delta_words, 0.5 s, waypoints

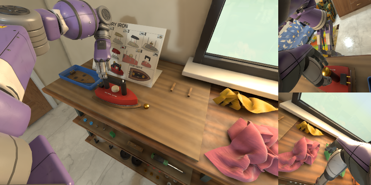R 382 244 50, 0 100 0, 65 0 76, 96, tips 15 -12 123, 21 106 124, 4 106 125, -13 107 122. L -158 316 468, 0 100 0, -12 0 99, 34, tips 15 -22 125, 24 -71 126, 6 -70 125, -10 -41 63. Base. Head 41 43. Camera 461, 0 68 73, 100 0 0

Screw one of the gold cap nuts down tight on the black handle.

R right 0 L down 1 ccw 61 close 1t500499500i500501500m500500500r500501503 E500500
